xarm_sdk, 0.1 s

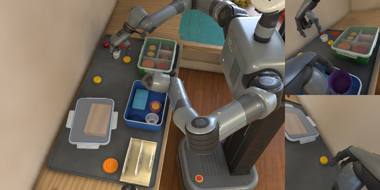R 582 -271 144, 0 -1 -100, 97 26 0, 41, tips 17 7 124, 27 85 125, 6 44 75, -13 40 66. L 416 -82 100, -32 -18 -93, -60 80 5, 31, tips 17 -13 123, 26 -77 125, 6 -44 67, -13 -41 60. Camera 549 785 1126, -5 -63 -78, -100 7 0
right.set_servo_cartesian([581.6, -271.3, 144.1, -180.0, 0.4, 105.1])
right.set_gripper_position(363)
right.move_thumb(16.6, 7.0, 123.7)
right.move_index(27.0, 85.3, 125.4)
right.move_middle(5.6, 43.6, 74.7)
right.move_ring(-13.1, 39.9, 66.5)
left.set_servo_cartesian([415.8, -81.8, 100.4, 176.9, -21.3, -141.9])
left.set_gripper_position(276)
left.move_thumb(17.2, -12.5, 123.2)
left.move_index(26.2, -76.6, 124.9)
left.move_middle(5.6, -43.8, 66.8)
left.move_ring(-13.3, -41.2, 59.8)

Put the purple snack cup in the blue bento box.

right.set_servo_cartesian([581.8, -270.7, 144.4, -180.0, 0.5, 105.2])
right.set_gripper_position(365)
right.move_thumb(16.7, 7.1, 123.7)
right.move_index(26.6, 85.6, 125.4)
right.move_middle(5.6, 43.7, 74.3)
right.move_ring(-13.3, 39.8, 66.0)
left.set_servo_cartesian([414.7, -82.2, 87.7, 177.4, -21.6, -142.3])
left.set_gripper_position(145)
left.move_thumb(18.2, -18.2, 122.8)
left.move_index(25.3, -71.7, 124.5)
left.move_middle(5.6, -43.8, 66.7)
left.move_ring(-13.2, -41.2, 59.7)
